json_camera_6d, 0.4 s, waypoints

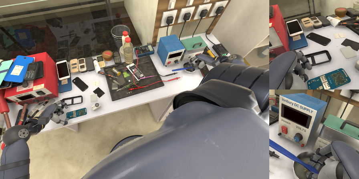R 355 -138 793, -38 43 82, -36 -88 30, 7, tips 15 36 124, 24 58 125, 6 59 125, -10 43 56, -22 42 51. L -341 123 650, 45 29 84, 29 85 -44, 33, tips 16 -14 109, 15 -79 109, 6 -43 74, -10 -40 66, -22 -40 59. Base. Head -35 62. Camera 662, 0 -46 -89
{"right": {"position": [0.355, -0.138, 0.793], "rotation": [-0.854, 0.177, -0.490, -0.357, -0.883, 0.304], "gripper": 0.007, "thumb": [0.015, 0.036, 0.124], "index": [0.024, 0.058, 0.125], "middle": [0.006, 0.059, 0.125], "ring": [-0.010, 0.043, 0.056], "little": [-0.022, 0.042, 0.051]}, "left": {"position": [-0.341, 0.123, 0.650], "rotation": [0.846, -0.442, -0.299, 0.287, 0.849, -0.443], "gripper": 0.033, "thumb": [0.016, -0.014, 0.109], "index": [0.015, -0.079, 0.109], "middle": [0.006, -0.043, 0.074], "ring": [-0.010, -0.040, 0.066], "little": [-0.022, -0.040, 0.059]}, "base": [0.000, 0.000, 0.000], "head": [-0.616, 1.089]}

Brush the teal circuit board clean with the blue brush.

{"right": {"position": [0.356, -0.143, 0.782], "rotation": [-0.852, 0.174, -0.494, -0.356, -0.884, 0.303], "gripper": 0.000, "thumb": [0.017, 0.052, 0.118], "index": [0.022, 0.050, 0.122], "middle": [0.006, 0.051, 0.121], "ring": [-0.010, 0.043, 0.056], "little": [-0.021, 0.041, 0.051]}, "left": {"position": [-0.340, 0.123, 0.650], "rotation": [0.846, -0.441, -0.298, 0.287, 0.849, -0.443], "gripper": 0.029, "thumb": [0.016, -0.016, 0.107], "index": [0.015, -0.077, 0.108], "middle": [0.006, -0.043, 0.074], "ring": [-0.010, -0.040, 0.066], "little": [-0.021, -0.040, 0.059]}, "base": [0.000, 0.000, 0.000], "head": [-0.616, 1.088]}
